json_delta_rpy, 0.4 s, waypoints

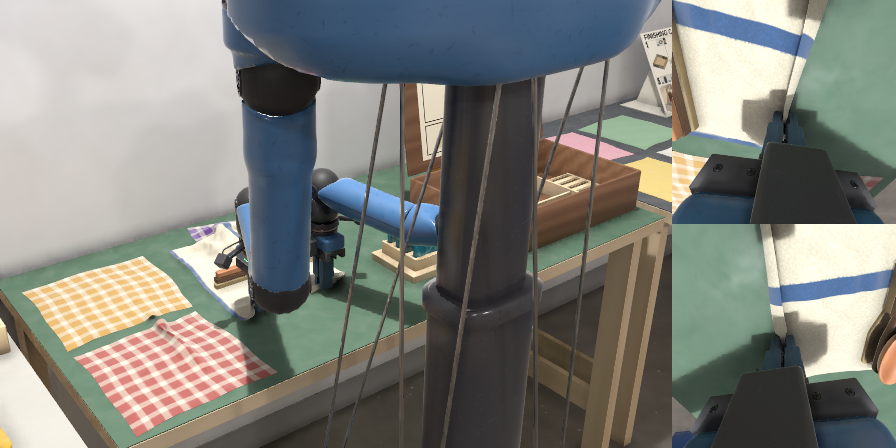R 431 -95 814, 0 0 -100, 100 1 0, 8. L 437 63 813, 1 0 -100, -100 0 -1, 9. Base. Camera -855 792 1678, 74 -53 -42, -59 -81 -1

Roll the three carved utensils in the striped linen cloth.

{"right": {"position": {"x": 5.0, "y": -0.3, "z": -1.6}, "grip": 0.03}, "left": {"position": {"x": 4.2, "y": -0.1, "z": -0.3}, "rotation": {"roll": 0.1, "pitch": 0.2, "yaw": 0.0}, "grip": 0.03}, "base": {"forward": -0.1, "left": -0.2, "turn_left": 0.0}}
